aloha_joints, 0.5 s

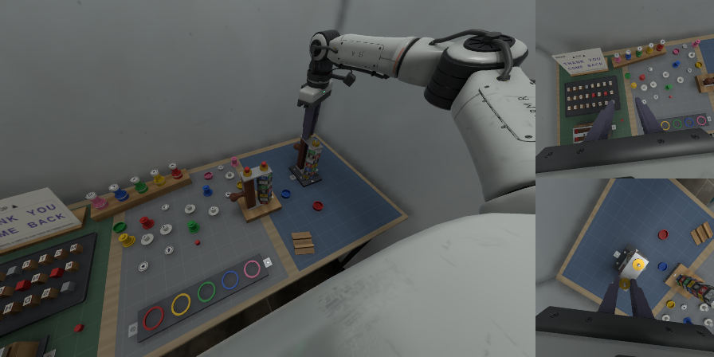R joints 103 43 -109 57 -77 87 165, 581 -401 989, 0 0 -100, -44 90 0, 24. L joints 126 73 -98 121 -83 93 48, 429 320 1135, 38 0 -93, 0 -100 0, 49. Torso joints 391. Base. Head -25 48. Camera 141 -34 1359, 61 -28 -74, -42 -91 0
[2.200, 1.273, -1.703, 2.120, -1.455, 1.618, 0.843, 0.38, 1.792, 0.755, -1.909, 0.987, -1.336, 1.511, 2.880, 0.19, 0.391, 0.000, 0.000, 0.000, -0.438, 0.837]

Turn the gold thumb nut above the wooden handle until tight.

[2.200, 1.273, -1.703, 2.120, -1.455, 1.618, 0.843, 0.38, 1.783, 0.755, -1.891, 0.988, -1.347, 1.515, 2.659, 0.27, 0.391, 0.000, 0.000, 0.000, -0.437, 0.837]
